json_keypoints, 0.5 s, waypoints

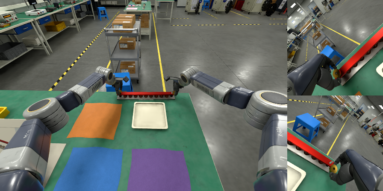R 724 -204 72, 0 0 -100, 100 -2 0, 13, tips 15 28 124, 15 66 125, 7 45 62, -10 43 56, -22 42 51. L 750 162 57, 0 0 -100, -99 17 0, 18, tips 14 -24 125, 16 -70 125, 7 -44 70, -10 -41 62, -22 -40 56. Base. Head 0 43. Camera 118 0 610, 73 0 -68, 0 -100 0
{"right": {"points": [724.3, -204.5, 192.2, 707.3, -203.6, 72.3, 740.2, -204.4, 72.1], "thumb": [14.7, 27.7, 124.3], "index": [15.0, 66.1, 125.5], "middle": [6.7, 45.2, 62.5], "ring": [-9.8, 42.9, 55.6], "little": [-21.8, 41.6, 51.2]}, "left": {"points": [750.4, 161.3, 177.1, 731.1, 164.8, 57.2, 768.5, 158.3, 57.0], "thumb": [14.4, -23.9, 124.5], "index": [15.9, -69.5, 125.1], "middle": [6.9, -44.4, 69.9], "ring": [-10.0, -41.4, 61.6], "little": [-21.8, -40.1, 55.6]}, "base": [0.0, 0.0, 0.000], "head": [0.000, 0.749]}

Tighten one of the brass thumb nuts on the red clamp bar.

{"right": {"points": [724.3, -204.6, 192.4, 713.8, -203.8, 72.4, 733.8, -204.2, 72.3], "thumb": [15.4, 37.6, 122.1], "index": [16.2, 56.9, 123.5], "middle": [6.7, 44.5, 63.3], "ring": [-10.0, 43.1, 55.1], "little": [-21.4, 41.6, 51.3]}, "left": {"points": [750.4, 161.3, 177.2, 740.0, 163.3, 57.2, 759.7, 159.9, 57.1], "thumb": [10.3, -38.2, 122.5], "index": [18.9, -55.5, 123.1], "middle": [6.9, -44.4, 69.2], "ring": [-10.1, -41.5, 61.3], "little": [-21.5, -40.0, 55.6]}, "base": [-0.2, 0.0, 0.000], "head": [0.002, 0.750]}
